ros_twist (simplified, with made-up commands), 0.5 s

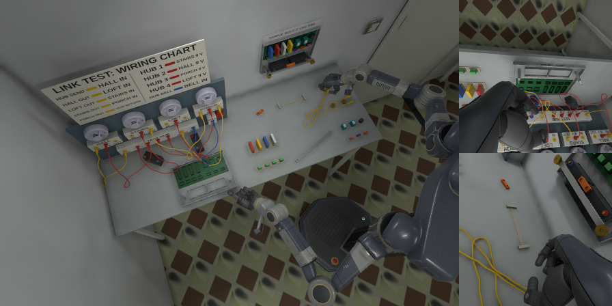R 598 -377 113, -2 -2 -100, 96 27 -3, 10, tips 18 29 107, 18 64 108, 6 43 74, -10 40 66, -22 39 60. L 614 410 241, 97 23 0, -6 25 97, 16, tips 15 -25 125, 15 -69 126, 7 -44 74, -10 -40 66, -21 -39 59. Base. Camera 411 607 1474, 25 -25 -93, -76 -65 -3

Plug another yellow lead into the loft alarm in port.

right_twist: {linear: {x: 0.024, y: -0.187, z: -0.068}, angular: {x: 0.05, y: -0.04, z: -0.46}}
right_gripper: {position: 0.009}
right_thumb: {thumb_x: 0.000, thumb_y: 0.000, thumb_z: 0.000}
right_index: {index_x: 0.000, index_y: 0.000, index_z: 0.000}
right_middle: {middle_x: 0.000, middle_y: 0.000, middle_z: 0.000}
right_ring: {ring_x: 0.000, ring_y: 0.000, ring_z: 0.000}
right_little: {little_x: 0.000, little_y: 0.000, little_z: 0.000}
left_twist: {linear: {x: 0.000, y: -0.001, z: 0.000}, angular: {x: 0.00, y: 0.00, z: 0.00}}
left_gripper: {position: 0.016}
left_thumb: {thumb_x: 0.000, thumb_y: 0.000, thumb_z: 0.000}
left_index: {index_x: 0.000, index_y: 0.000, index_z: 0.000}
left_middle: {middle_x: 0.000, middle_y: 0.000, middle_z: 0.000}
left_ring: {ring_x: 0.000, ring_y: 0.000, ring_z: 0.000}
left_little: {little_x: 0.000, little_y: 0.000, little_z: 0.000}
cmd_vel: {linear: {x: 0.000, y: 0.000}, angular: {z: 0.000}}
